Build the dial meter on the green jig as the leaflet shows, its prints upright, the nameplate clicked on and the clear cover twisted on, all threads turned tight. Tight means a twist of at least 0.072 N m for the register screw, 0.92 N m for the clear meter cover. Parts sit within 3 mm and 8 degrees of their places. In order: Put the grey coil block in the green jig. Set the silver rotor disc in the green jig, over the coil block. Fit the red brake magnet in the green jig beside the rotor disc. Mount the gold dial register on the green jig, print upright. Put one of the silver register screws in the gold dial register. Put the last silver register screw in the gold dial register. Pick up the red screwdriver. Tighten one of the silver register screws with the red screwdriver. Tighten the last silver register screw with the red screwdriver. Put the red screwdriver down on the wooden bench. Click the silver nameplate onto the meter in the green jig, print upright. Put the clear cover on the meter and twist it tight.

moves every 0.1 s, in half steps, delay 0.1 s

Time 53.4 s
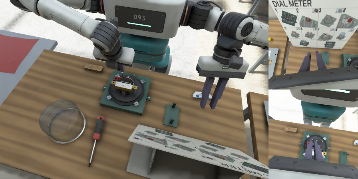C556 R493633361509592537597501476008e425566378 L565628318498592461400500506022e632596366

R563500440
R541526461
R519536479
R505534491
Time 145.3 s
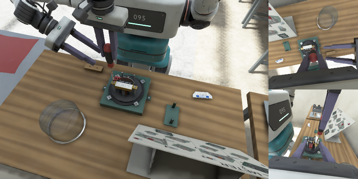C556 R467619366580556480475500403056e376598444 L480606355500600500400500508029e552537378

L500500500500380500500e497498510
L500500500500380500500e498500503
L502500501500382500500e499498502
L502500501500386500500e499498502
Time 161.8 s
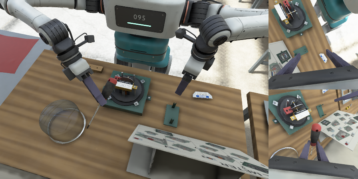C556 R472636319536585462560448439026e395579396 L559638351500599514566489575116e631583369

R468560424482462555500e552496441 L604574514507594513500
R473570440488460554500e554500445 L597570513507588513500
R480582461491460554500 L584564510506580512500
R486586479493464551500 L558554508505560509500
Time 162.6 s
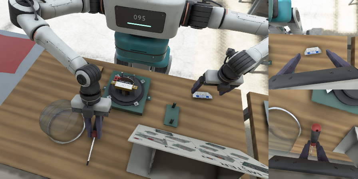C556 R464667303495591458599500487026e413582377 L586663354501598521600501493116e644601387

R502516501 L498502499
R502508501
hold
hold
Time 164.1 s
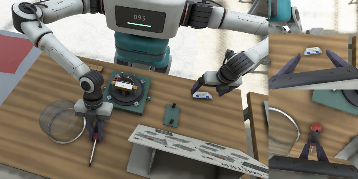C556 R464672303495590458599500487026e413585376 L585664354501598521600500493116e644601387

R500500500
hold
hold
hold
R500500500500500500524
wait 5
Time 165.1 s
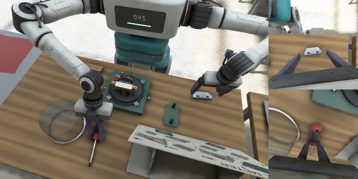C556 R464672303495590458599500487051e413585376 L585664354501598521600500493116e644601387

hold
hold
R500484500 L499518502
R500462500 L495534503
R498428499500504500500 L498538503
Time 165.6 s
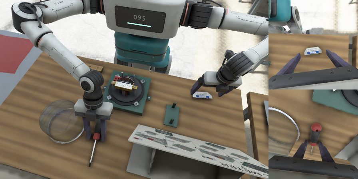C556 R464670303495590458599500487050e413583377 L585666354501598521600500493116e644601387

R497400500503506500500 L499532502498502499500
R490384510503508500500 L500522500
R483386522503508500500e487446536 L500512500500500500460
R462402541503508500500e471452549 L500506500500500500460
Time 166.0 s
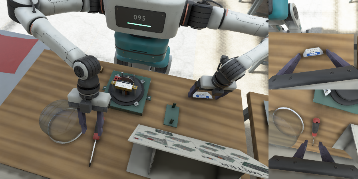C556 R462648304493591459598499482050e411573383 L585672355502598521600500492116e644602386

R443420559503508500500e453464562 L500502500500500500460
R429440574503510500500e439478574 L500498500500500500460
R424450580502508501500e435488581 L500498500500500500460
R421454583502508501500e439496587 L500500500500500500490
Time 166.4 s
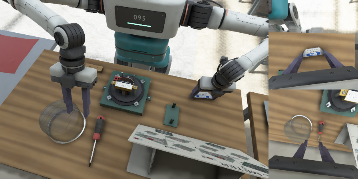C556 R449632318491591460597499476050e399567398 L585673355502598521600500492091e643602386

R421456583503508500500e442504589 L500500500500500500490
R421458583503508500500 L500500500500500500490
R420458582503508500500
R421468580504510501500 L500500500
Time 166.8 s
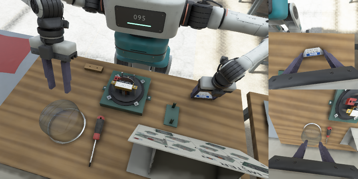C556 R432621336489591461596499471050e387570418 L585673355501598521600500492091e644602386

R426484577504510501500
R445518556502510501500
R467546532502508501500
R484550513
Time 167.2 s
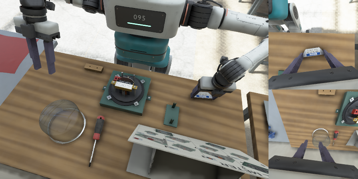C556 R419621350487592463594499465050e380579431 L585673355502598521600500492091e644602386

R495534503503504500500
R499520502
R500510500
R500504500
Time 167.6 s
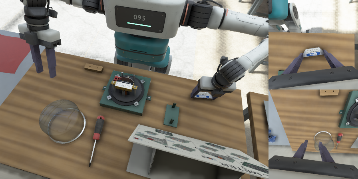C556 R418628351486592464593500463050e380581431 L585673355502598521600500492091e644602386

R500502500
hold
hold
L500480500
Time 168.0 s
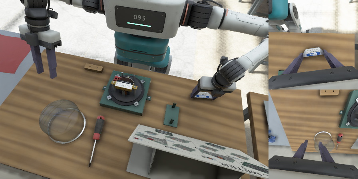C556 R418628351486592464593500463050e379581431 L585673355502598521600500492091e644602386

L497454500
L490420500500502500500
L478400503500504500500
L440416508501506498500
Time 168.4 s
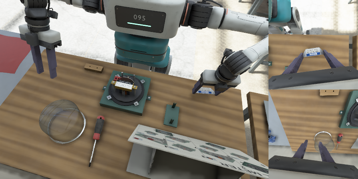C556 R418628351486592464593500463050e379581431 L583657355502598520600500491091e643599384

L400442513501506498500e449436416
Re502492504 L378462515502506501500e431428407
L374470517502506501500e420432411
L374472517502506501500e406436415
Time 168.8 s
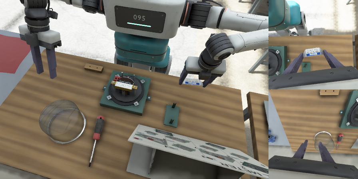C556 R418628351486592464593500463050e380580432 L559647358504598520599499486091e628584365

L372472516500504503500e396442425
L371472515500504503500e390448436
L372474516500504503500e381454447
L372472516500504503500e379460460
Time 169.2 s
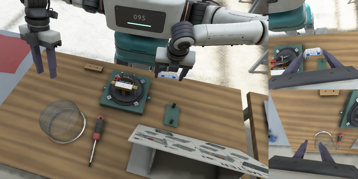C556 R418628351486592464593500463050e380580432 L532641361505598520598498482091e603572350

L371472515500506503500e376466470
L371472515500506503500e374472482
L375478516500504503500e379480491
L398502513500504503500e401496493
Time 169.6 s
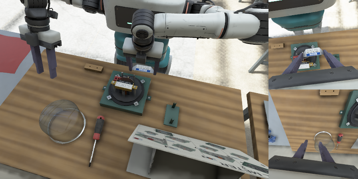C556 R418628351486592464593500463050e380580432 L505635365506598520598499478091e576566346

L427528508500504503500e428510494
L462540503500504503500e462516493
L487540500e486516492
L498528499
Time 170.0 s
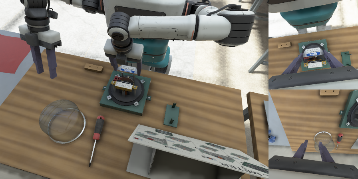C556 R418628351486592464593500463050e380580432 L495642366505598520597500476091e566568345

L500516500
L500508500
hold
hold
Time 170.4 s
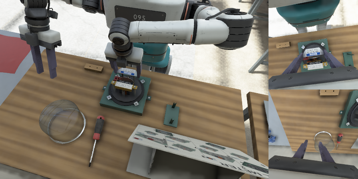C556 R418628351486592464593500463050e380580432 L495644366505598520597500476091e566569344

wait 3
L500502500
L500506500
L500510500
L500510500
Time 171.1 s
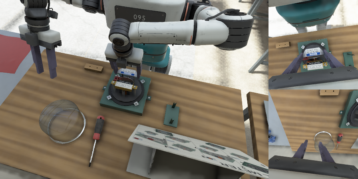C556 R418628351486592464593500463050e380580432 L495645366505598520597500476091e566570344

L500510500
L500510500
L500512500
L500508500
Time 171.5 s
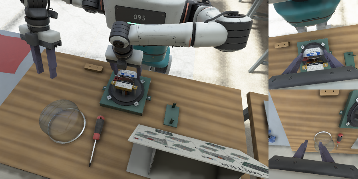C556 R418628351486592464593500463050e380580432 L495647366505598520597500476091e565571343

L500506500
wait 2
L500508500
L500512500
L500516500
L500520500
L500524500
L500528500
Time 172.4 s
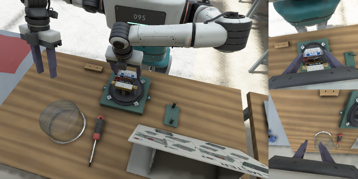C556 R418628351486592464593500463050e380580432 L495647366505598520597500476091e565571343

hold
hold
L500516500
L500510500500500500511
L498508499
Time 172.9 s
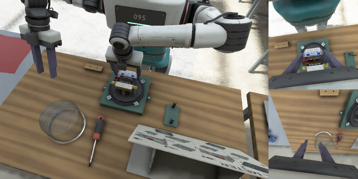C556 R418628351486592464593500463050e380580432 L495648366505598520597500476091e565572343

hold
hold
L500506500
hold
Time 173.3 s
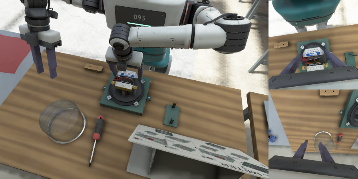C556 R418628351486592464593500463050e380580432 L495649366505598521597500476102e565572343

hold
hold
hold
R499504492503486505540 L500482500500498500500
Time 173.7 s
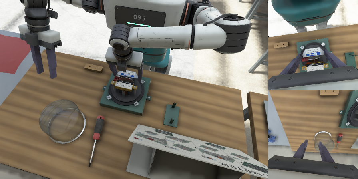C556 R418628351486592464593500463050e380580432 L495649366505598520597500476102e565572343

R499510482510470510540 L498460499499490502500
R498516468516448515540 L491438493493460505500e525454523
R496522453522428517540 L484430482489428507500e534438535
R495524448525416520540 L462450457491412511500e525452530
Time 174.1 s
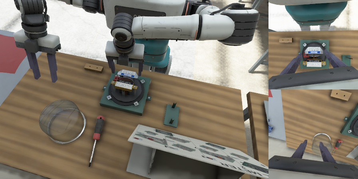C556 R417631344489595471599512500078e382578425 L493637364497599516600503505102e570563348

R492526445523412519540 L441482430493406515460e506472518
R494528444523410516532 L428500414498404519460e493486509
R494526444522408515500 L424506412502406520460e485492506
R495524445520406511500 L426508410507408523500e480498502
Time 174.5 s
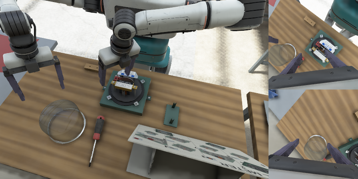C556 R416637332493598482575517564128e387577411 L479635348477597505572514568102e569559350

R495524445518406509500 L426508410510408529500e479500501
R495526445518408506500 L432518418515410530460e483502499
R494524447518410504500 L442530431518414532460e483502499
R493520454514420501500 L460540453518426529460e489498501
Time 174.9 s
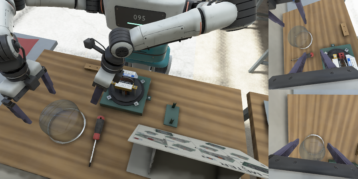C556 R415642321497600494516506599128e394579396 L464638330458590493510513599050e564559350

R497516462508432499500 L477546474516442525460e491494505
R498512473506452499500 L489538488514460518472e492492507
R496508482503470500500 L495526496508476512500e495494506
R497504490503482500500 L500516500505486507500
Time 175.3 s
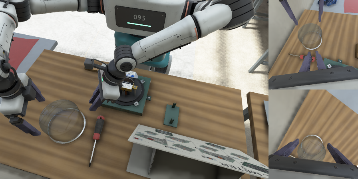C556 R414645314500600499478501597128e400582388 L461646326449585486476501597019e562558351

R499502494500490500500 L500512503502494504500
R500500497500496500500 L500504500500498503500
R498500499
hold
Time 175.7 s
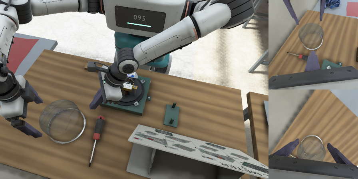C556 R414645313500600500473500596128e400582387 L461647326447584485473500596000e562558352

hold
hold
R502516501
R503538500 L497504500
R503566500 L490518497
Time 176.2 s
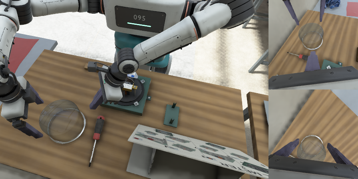C556 R414649313500600500473500596128e400584387 L461648326447584485473500596000e562558352

R503586500 L481534495
R502586501 L473548492
R502568501 L466552491
R509546502 L471542492
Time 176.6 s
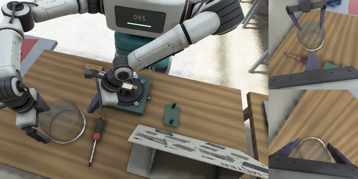C556 R415666314500600500473500596128e398591386 L455657325447584486473500596000e555564349

R512528502 L479528494
R510512503 L487516494
R509506502 L490508497
R506504502 L490502497
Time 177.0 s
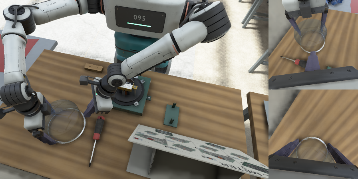C556 R417670314500600500473500596128e398593386 L452661324447584486473500596000e551567348

R506502502500500500488 L485500496
R506500502 L482500496
R507500501 L485500496
R510500500 L485496496
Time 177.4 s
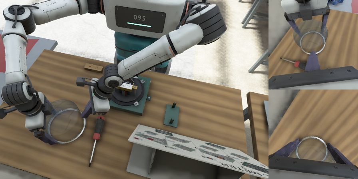C556 R417671314500600500474500597128e398593386 L450662323448585486473500596000e549569348

R512500502 L488494496499500502500
hold
hold
hold
R513484503 L488480496
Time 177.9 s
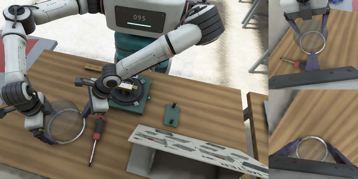C556 R417671314500600500474500597128e398593386 L450662323449585486473500596000e548569348

R513466503500500500500 L489462494499502504500
R517434508498510499500e500462510 L493430489499512504500
R522410517500518497500 L502408488499522504500
R550406537501524498500 L529402502498528506500
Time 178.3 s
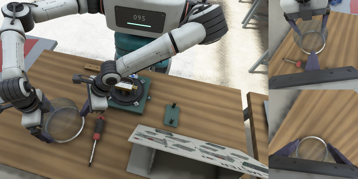C556 R417661315499600499480501598128e398587389 L450652322449585489479500598000e554568347

R581416559501528498500 L558414520498530506500
R602426571501530498500 L576424533501532506500
R610436577501528496500 L583432540501532506500
R614448578501528496500e509456515 L585444544501532506500e601498508
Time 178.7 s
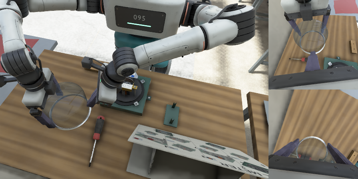C556 R432645327498600499503501600128e396578394 L466635327448585501501500600000e576566346

R617456580502528497500e518454506 L587456548501532506500e595504512
R621468583501528498500e527456498 L589468552501534506500
R623480583500528497500e532460492 L589480552502534504500
R622492581501528496500e540462485 L587490554502532504500
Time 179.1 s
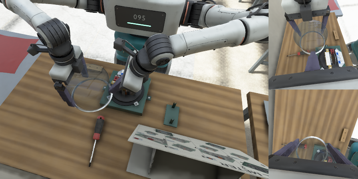C556 R454637345498600499526501597128e400569395 L487628337449585513524500597000e596568349

R618498576501526496500 L582498555502530504500
R604500565500522497500 L568502549502526504500
R587498551500518497500 L552500541502522504500
R564498535500512497500 L534500532503516502500
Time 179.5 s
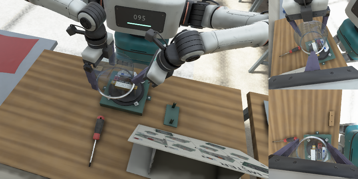C556 R475637360498600500544501590128e409562392 L506627346452585522542500591000e611574354

R545498520500508497500 L519500525503512502500
R531496509 L506500518
R522496502 L497500513
R515496497500500497500 L493500509500502503500
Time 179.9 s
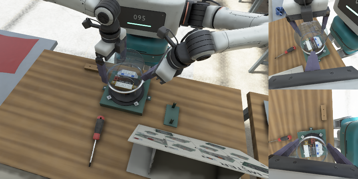C556 R482637366499600500549500587128e413560391 L511628349454585526548500588000e614576355

hold
hold
hold
hold
R513516493 L491518508
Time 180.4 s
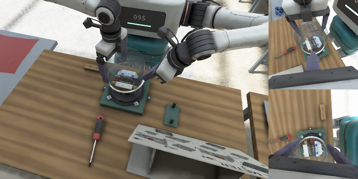C556 R482638366499600501550500587128e413560391 L512628349454585526549500587000e614576355

R515538494 L493540509e502512497
R513556493e513512480 L492560507e502518494
R512566492 L491570508e500526490
R511564493 L489568507e499526489
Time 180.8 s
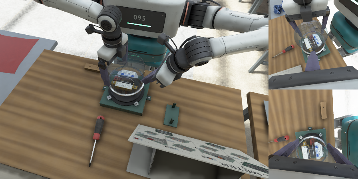C556 R483647366499600501550500587128e414563387 L512637349454585526549500587000e615579354

R512554494 L488558508
R512536494 L491540508
R511522493 L491524508
R511512493 L489516507
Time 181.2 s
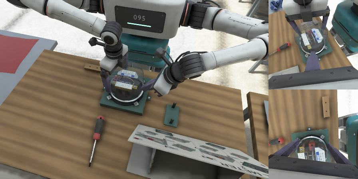C556 R483658366499600501550500587128e415567384 L512648349454585526549500587000e615583353

R511508493 L489512507
hold
hold
hold
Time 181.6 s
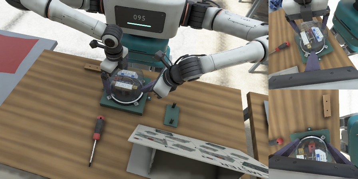C556 R482660366499600501550500587128e415567383 L512651349454585526549500587000e615584353

hold
R513500493 L491502508
R513504493 L491506508
R513502493 L491506508
R516500492498498499500 L493504505
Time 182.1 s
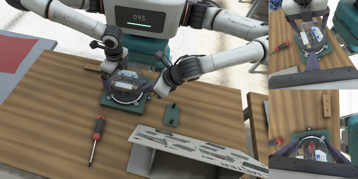C556 R482661366500600500550500587127e414568383 L512651349454585526549500587000e615584353

R515500494500506500500
R518500496500514500500 L495500503
R521500499500528500500 L511500496
R525500504500542500500 L531494484503500502540
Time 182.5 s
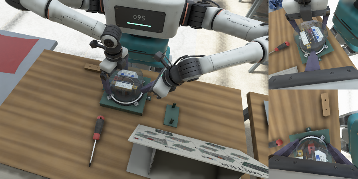C556 R483661367500600500557500582127e415567383 L512652349454585526549500587000e615585353

R529500505500554500500e532476495 L561472464502500501540
R530500504500562500500 L580444454502500501540
R533500500500566500500 L584424452500500500540
R534500496500568500500 L577418454500500500540e529488534
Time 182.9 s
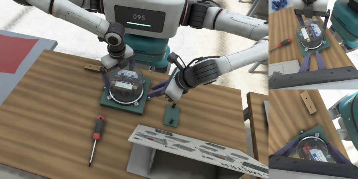C556 R486661371500600500585500552127e421562383 L525643342453584527549500587045e624586360

R535500492500568500500 L568422459500500500527e517486524
R534500486500570500500 L557436466e507488513
R531500481500566500500 L540456475e504490508
R526500474500562500500 L524474483
